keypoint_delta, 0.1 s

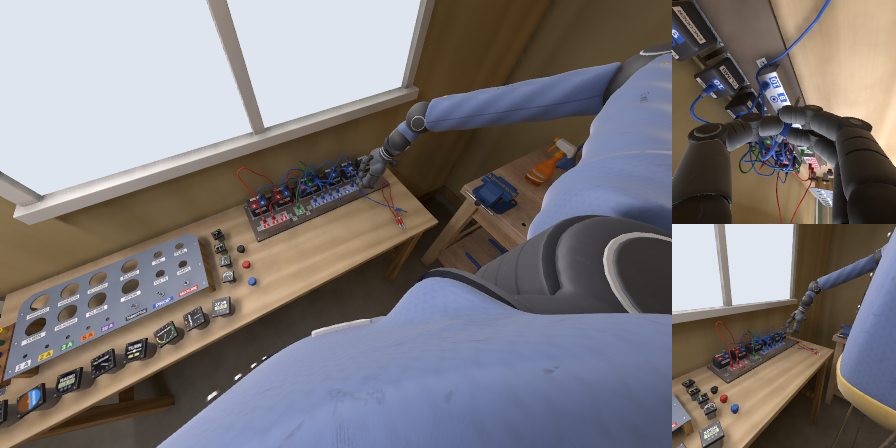R 104 715 697, -42 89 17, 4 20 -98, 0, tips 0 -12 158, 15 4 158, -15 14 160. Base. Head -24 57. Camera 869, 0 84 55, 100 0 0

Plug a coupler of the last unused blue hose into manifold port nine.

R467522527468481503468482503t500508494i500502503m500487493 B500500500 E501500
